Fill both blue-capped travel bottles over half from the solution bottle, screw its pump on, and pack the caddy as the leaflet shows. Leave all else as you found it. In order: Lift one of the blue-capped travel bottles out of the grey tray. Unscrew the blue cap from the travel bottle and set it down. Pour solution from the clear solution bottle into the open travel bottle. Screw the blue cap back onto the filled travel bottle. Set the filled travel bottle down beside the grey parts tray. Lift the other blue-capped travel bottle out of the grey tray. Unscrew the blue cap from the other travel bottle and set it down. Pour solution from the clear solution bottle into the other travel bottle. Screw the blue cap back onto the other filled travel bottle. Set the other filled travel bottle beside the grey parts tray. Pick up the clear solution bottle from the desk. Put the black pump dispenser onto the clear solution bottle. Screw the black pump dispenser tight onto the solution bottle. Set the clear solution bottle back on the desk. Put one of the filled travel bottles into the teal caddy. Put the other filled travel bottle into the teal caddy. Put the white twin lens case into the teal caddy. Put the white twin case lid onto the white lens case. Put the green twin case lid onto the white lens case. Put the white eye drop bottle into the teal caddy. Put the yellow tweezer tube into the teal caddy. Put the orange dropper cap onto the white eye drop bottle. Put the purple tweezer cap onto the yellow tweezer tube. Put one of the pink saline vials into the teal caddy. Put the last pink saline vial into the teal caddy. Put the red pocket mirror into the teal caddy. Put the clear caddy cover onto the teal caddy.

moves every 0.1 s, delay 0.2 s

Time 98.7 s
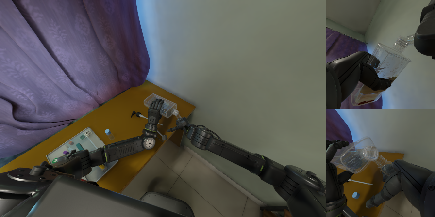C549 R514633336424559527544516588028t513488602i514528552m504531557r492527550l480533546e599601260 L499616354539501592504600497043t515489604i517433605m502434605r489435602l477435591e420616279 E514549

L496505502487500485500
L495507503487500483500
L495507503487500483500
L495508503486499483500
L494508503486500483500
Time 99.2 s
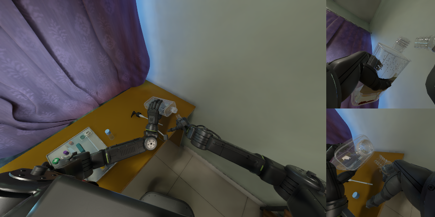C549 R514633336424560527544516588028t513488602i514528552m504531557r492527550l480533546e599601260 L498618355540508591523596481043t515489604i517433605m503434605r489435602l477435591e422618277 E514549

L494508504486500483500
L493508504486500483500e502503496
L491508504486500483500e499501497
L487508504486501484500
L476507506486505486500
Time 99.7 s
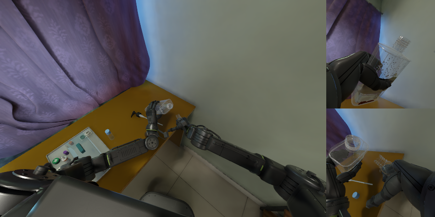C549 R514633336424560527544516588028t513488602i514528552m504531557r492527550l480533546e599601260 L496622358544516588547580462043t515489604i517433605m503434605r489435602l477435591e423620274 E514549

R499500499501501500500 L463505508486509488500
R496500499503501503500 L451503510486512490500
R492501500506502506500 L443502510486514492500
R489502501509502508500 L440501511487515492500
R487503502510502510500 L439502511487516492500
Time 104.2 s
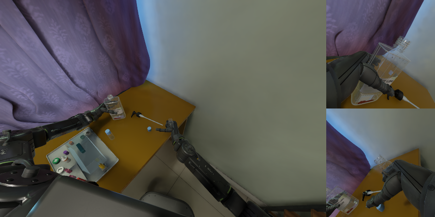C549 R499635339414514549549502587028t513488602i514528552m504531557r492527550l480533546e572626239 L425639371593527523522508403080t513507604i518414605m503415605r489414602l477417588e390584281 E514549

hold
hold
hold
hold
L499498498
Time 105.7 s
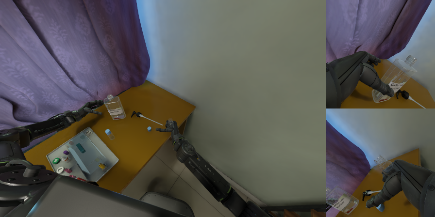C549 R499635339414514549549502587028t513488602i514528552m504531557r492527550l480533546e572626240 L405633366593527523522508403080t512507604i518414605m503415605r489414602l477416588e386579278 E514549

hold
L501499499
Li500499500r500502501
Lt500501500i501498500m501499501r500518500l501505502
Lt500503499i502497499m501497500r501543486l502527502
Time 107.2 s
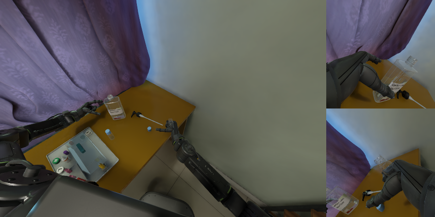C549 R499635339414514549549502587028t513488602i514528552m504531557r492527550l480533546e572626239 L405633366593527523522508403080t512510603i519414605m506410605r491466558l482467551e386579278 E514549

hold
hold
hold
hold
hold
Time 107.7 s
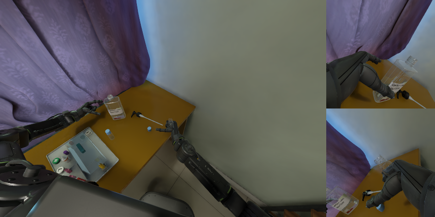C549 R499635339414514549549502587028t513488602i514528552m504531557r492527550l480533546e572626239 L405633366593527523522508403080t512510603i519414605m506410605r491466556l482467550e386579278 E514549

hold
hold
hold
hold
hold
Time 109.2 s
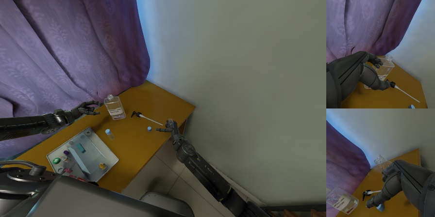C549 R499635339414514549549502587028t513488602i514528552m504531557r492527550l480533546e572626240 L416617348590538520522500402045t512488605i520430605m505431605r491466556l482467550e377549266 E514549

L561482461490508520500t501486497i499512499m499512498r500500499l500500499
L566492465491510524500t499513502i501499500m500499501r500500501l500500501e494510480
L569502470493513528500
L570515482497514533500
L567526493500513535500
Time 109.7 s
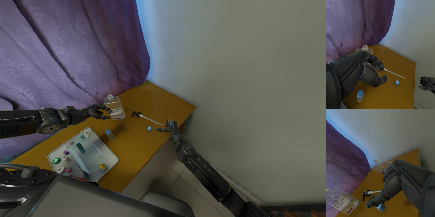C549 R499635340414514549549502587028t513488602i514528552m504531557r492527550l480533546e572626240 L440609330578563504515488402021t513474603i519440605m505440604r491467555l482467549e377535256 E514549

L560536507503512535500
L552543517505510534500
L543548525506509531500
L537551530507507527500e553563555
L530552533507506523500e552549543
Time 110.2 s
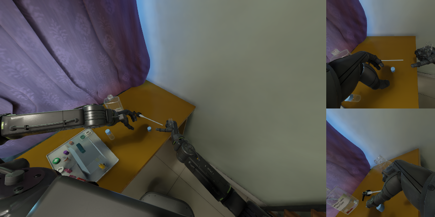C549 R499635339414514549549502587028t513488602i514528552m504531557r492527550l480533546e572626239 L468624330532594492500492400038t512486605i520435605m506435605r491467556l482467550e387571284 E514549

L525550533507505519500e548538533
L518543526505504514500
L511534517504502509500
L505521508502501505500
hold
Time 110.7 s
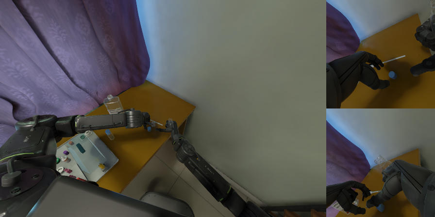C549 R499635339414514549549502587028t513488602i514528552m504531557r492527550l480533546e571626239 L478644343504600499494499400038t512486605i520435605m505435605r491467556l482467550e403586297 E514549

hold
L500501499
hold
L500501499
L500510498
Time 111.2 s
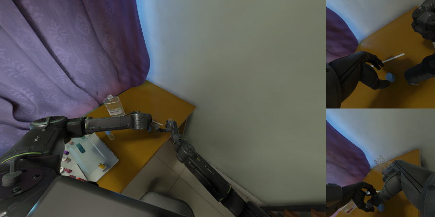C549 R499635339414514549549502587028t513488602i514528552m504531557r492527550l480533546e572626239 L479650345500600500493500400038t512486605i520435605m505435605r491467556l482467550e407589298 E514549

L500519498
L500525498
L500524498
L500516498
hold
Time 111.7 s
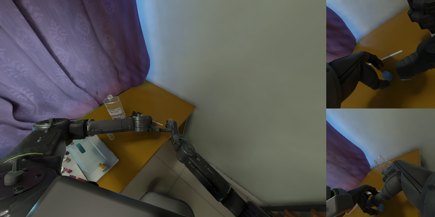C549 R499635339414514549549502587028t513488602i514528552m504531557r492527550l480533546e572626239 L479655345500600500493500400038t512486605i520435605m505435605r491467556l482467550e408592297 E514549

L500502499
hold
hold
Lt500496500i500502500m500503500
Lt500491500i500508500m500509500
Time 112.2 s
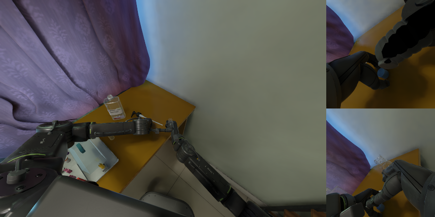C549 R499635339414514549549502587028t513488602i514528552m504531557r492527550l480533546e572626239 L479660345500600500493500400038t512486605i520435605m505435605r491467556l482467550e409594296 E514549

Lt500487500i500512500m500512500
Lt500489500i500512500m500511500
Lt500496500i499505500m500506500
Lt500497499i499501500m500503499
Lt501489496i499503498m499505497r500499498l500500499
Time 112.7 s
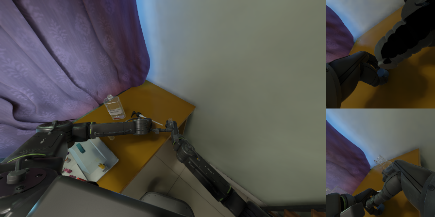C549 R499635339414514549549502587028t513488602i514528552m504531557r492527550l480533546e572626239 L479660345500600500493500400018t512476605i521446605m506445606r491467556l482467550e409594296 E514549

Lt502482494i499507498m499508496r500500497l501500498
Lt502481494i499508498m499509496
Li499509497m500510496r500500498l501500498
Lr500500498l501500498
Lr500500498
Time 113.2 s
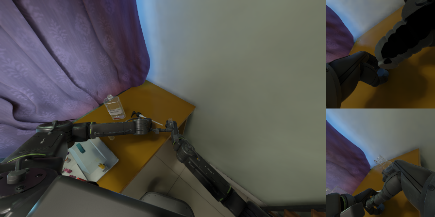C549 R499635339414514549549502587028t513488602i514528552m504531557r492527550l480533546e572626239 L479660345500600500493500400016t513475604i520446605m505446606r492466553l482467548e409593296 E514549

Lr500500498l500500498
hold
L500496499i498508498r500500498l500500498
L500484499
L501469499500498500500
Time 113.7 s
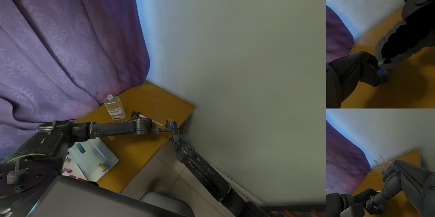C549 R499635339414514549549502587028t513488602i514528552m504531557r492527550l480533546e572626239 L479660344500600500493500400016t513475604i521447605m505447605r492467550l482467545e408593296 E514549

L503451499499495499500t501483494r500499498l500499499e496483509
L507441497498491499500e500473518
L514446495497489498500e510451534
L519458493497487499500e522432545
L519467494497486499500e532423545
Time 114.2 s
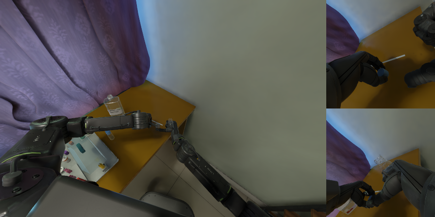C549 R499635339414514549549502587028t513488602i514528552m504531557r492527550l480533546e572626240 L480642344501600499500499400016t513475604i520446605m505446605r492466548l482466544e408584302 E514549

L519469494497485500500e539424538
Re501499501 L527464491496480499500e554420532
L537455487495475499500e569416525
L544450486495471499500e576418515
L546451485495470499500e573428503
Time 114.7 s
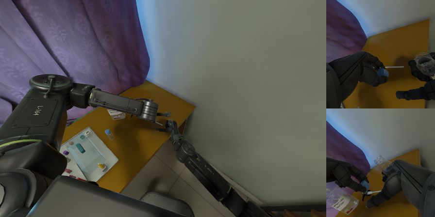C549 R499635339414514549549502587028t513488602i514528552m504531557r492527550l480533546e572626239 L489629341505600496520495402016t513475604i520446605m505446605r492466548l482466543e421557316 E514549

L539468486495476498500e560451497
L529489488496483498500e547472495
L517502493498490499500e530488497
hold
hold
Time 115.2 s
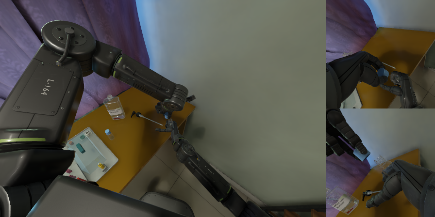C549 R499635339414514549549502587028t513488602i514528552m504531557r492527550l480533546e571626240 L506613336510599491554487417016t513475604i520446605m505446605r492466548l482466543e448531320 E514549

hold
hold
hold
L501502499e504500500
L502505499499500501500t500483494r500499499l500499499e509498499
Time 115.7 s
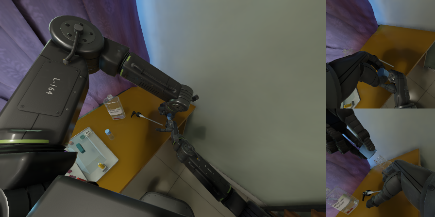C549 R499635339414514549549502587028t513488602i514528552m504531557r492527550l480533546e572626240 L508614335511599491558487419016t513475604i520446605m505446605r492466548l482466543e452529319 E514549

L502505499
hold
hold
hold
hold
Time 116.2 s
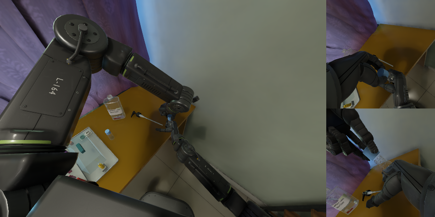C549 R499635339414514549549502587028t513488602i514528552m504531557r492527550l480533546e571626240 L509616335510599490558486420016t512475604i520447605m505446605r492465547l482465543e455529319 E514549

hold
L500501498
L500503498501500500500e504498499
L500505497502500500500e507498499
L500505498e509496498
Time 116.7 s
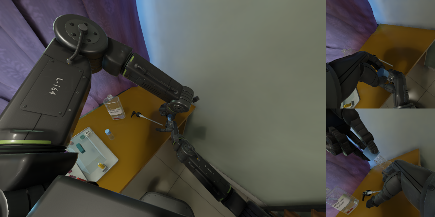C549 R499635339414514549549502587028t513488602i514528552m504531557r492527550l480533546e572626240 L509616335510599490558486420016t512475604i520447605m505446605r492465547l482465543e455529319 E514549

L501505498e509496498
hold
hold
hold
hold
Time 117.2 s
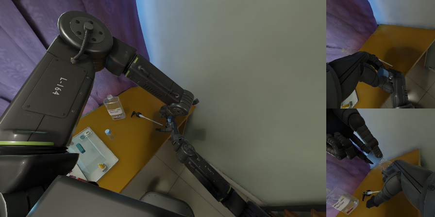C549 R499635339414514549549501587028t513488602i514528552m504531557r492527550l480533546e571626239 L509618335510599492558488419016t512475604i520447605m505446606r492465547l482465543e458527318 E514549

R499499498499497500500m500501498l503498499 L499501499503523498500
R499499497499493500500i500503497m500501499r500502497l503499500e509496506 L499501499505546495500e466501502
R498499497499491500500 L499501498506562494500e440517505
R498499497499491501500 L499500497507566493500e423537504
R498499497499491501500 L499500498508567493500e420544498
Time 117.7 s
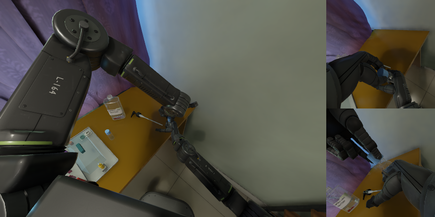C549 R498635339411514544545502589028t513488602i514528553m504530558r492526550l480532546e573625240 L509619335510599492528489405016t512475604i520447605m505446606r492465547l482465543e448528319 E514549

R498499497499491500500 L499501499508566493500e430536491
R499499497499490500500 L499500499508565493500e445526487
R500498496499490500500 L499500498507563493500e462513488
R500499497499492500500 L500500499506551493500
R500498498499495500500 L501500499504536494500
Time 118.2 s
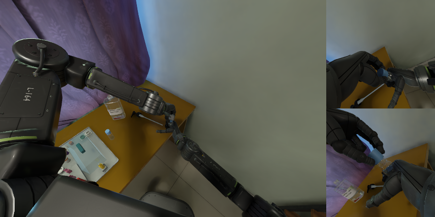C549 R498634337407513533534504594028t513488602i514528553m504530558r492526550l480532547e579623243 L509619334510599491442499419016t511475604i520447605m505446606r492465547l482465543e424540317 E514549

R501499499499496500500 L501500498502525496500e517473501
R501498499499497499500 L501500499503519497500t502483495i499509497r499499500
R501499499499497499500 L501500501503517498500
R500499499499497499500 L501500501503517498500
R499499498499497500500 L500500499502519498500
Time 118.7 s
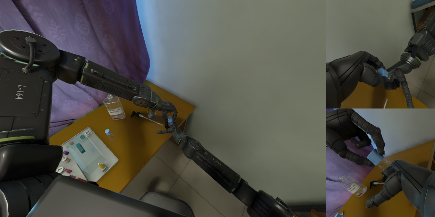C549 R498634336404512526526505596028t513488602i514527553m504530558r492526550l480532547e582620246 L509619334512599491407508464016t511475604i520447605m505446606r492465547l482465543e423534315 E514549

R499499498499495500500 L499500499503528498500e480559498
R499499497499493500500 L499500499504543496500
R500499497499492500500 L499501499506556495500e513554506
R500499497499491500500 L500500499506564493500
R501499496499491500500 L501500498506567492500e545521515
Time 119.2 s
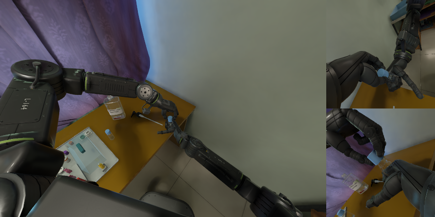C549 R498634335402512518519506598028t513488602i514528553m504530558r492526550l480532547e586617250 L509619335511599492401512510016t512476604i520448605m505448605r491464547l482465543e418557316 E514549

R501498495499490500500 L501500498506568493500e556508517
R501498496500492500500 L501499498505556494500e551498514
L501499498503534497500
hold
hold
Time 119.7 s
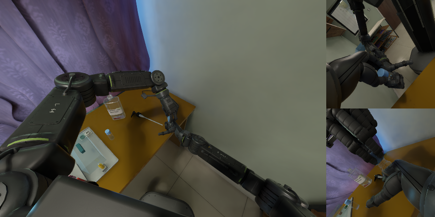C549 R498634333401511507507508599028t513488602i514528553m504530558r492526550l480532547e588614253 L509619334513599490447515583016t512476604i521448605m505448605r491464547l482465543e434562320 E514549

hold
hold
L500500499500498501500t501491498i499504499m500504499
L500500499500494502500t501500500i500501500m500501500e500495501
L500500498501476506500t500501500i500499500m500499500
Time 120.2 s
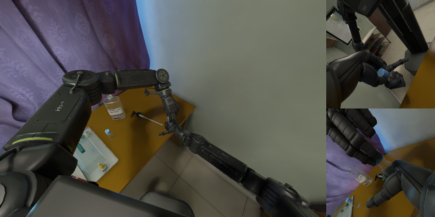C549 R498634333401511505506507600028t513488602i514528553m504530558r492526550l480532547e589613254 L509619334512599489457515589016t512476604i521448605m505448605r491464547l482465543e437561321 E514549

L500499498503456511500t500501500i500498500m500498500
Re500498502 L501499498503442515500t500501500i500497500m500498500e468473492
L502497498502437517500t500502500i500497500m500498500
L503497499500435518500t500504500i500495500m500494500r500500502l500501503e496451496
L503498500497435518500r500501503
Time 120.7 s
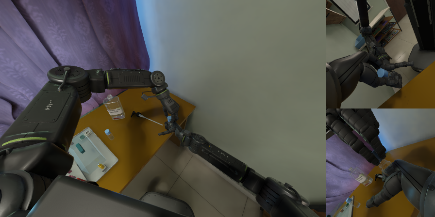C549 R497634333401511505506507600028t513488602i514528553m504530558r492526550l480532547e589613254 L509619334503600496422505563021t512479605i521445605m505445606r491464547l482465543e429556320 E514549

L502498500495435515500t501502500i499497500r500502506l501502505e511459497
L500498500494435510500l500500503e503480497
L500498500494435507500r500500503l500500503e499496499
L499498501494434505500r500500502
L499499501494434505500
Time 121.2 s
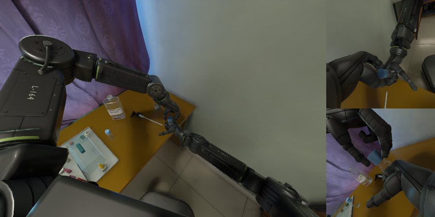C549 R497634333401511505506507600028t513488602i514528553m504530558r492526550l480532547e588613254 L509619334485597483406481471030t513482605i520440605m505439606r491466553l482467547e429538318 E514549

L500499501494434506500r500500502l501500501
L500499500494434506500e524495504
L499500500494434506500
L498500499494434507500l500501501e530495504
L497500498494434507500e533493503
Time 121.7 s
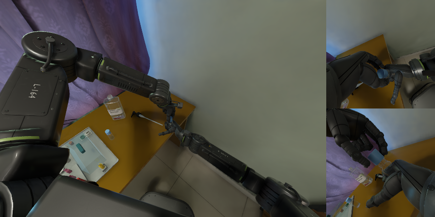C549 R498634333401511505506507600028t513488602i514528553m504530558r492526550l480532547e589613254 L509619335507594466484467407030t513482605i520440605m505439606r491466555l482467549e436535319 E514549

L498499498494434507500
L498499497494438507500e534491500
L499499497496456505500
hold
hold
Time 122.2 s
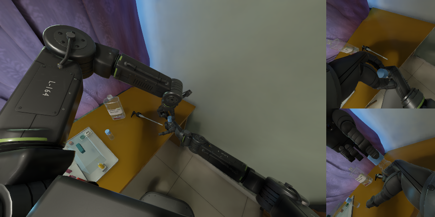C549 R497634333401511505506507600028t513488602i514528553m504530558r492526550l480532547e588613254 L509619335528592474564462434030t513482605i520440605m505439606r491466556l482468550e446533320 E514549

hold
hold
hold
hold
L499499500t500493500i500505500m500506500
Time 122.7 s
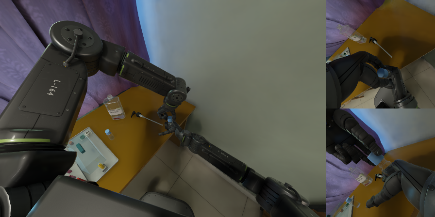C549 R498634333401511505506507600028t513488602i514528553m504530558r492526550l480532547e589613254 L509619335530593478577463448030t513482605i520440605m505439606r491466556l482468550e450532320 E514549

L498499500500501500500t500489500i500510500m500511500
L498499500500503500500t500495499i500502500m500503499l501500499e500497499
L499499500501508499500t501490497i499504499m500504498r500500498l501499498
L500499500503527497500t501483494i499506497m500506496l501500498
L501499500506547494500t501483494i499508497m500508497r500500497l501500498
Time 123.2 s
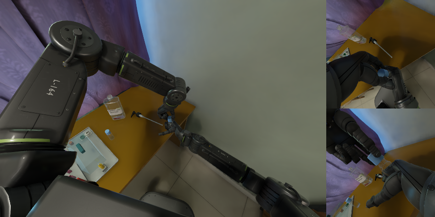C549 R498634333401511505506507600028t513488602i514528553m504530558r492526550l480532547e588613254 L509619335530593478576463447019t513477605i520445606m505445606r491466556l482468550e450531319 E514549

L501499500508561492500t501483495i499508498m500508497l500500498e466509500
L501499499509566491500r500500498
L501499499509567491500r500500498l500500498
L501499499509568491500r500500498e461517496
L501499499509568491500
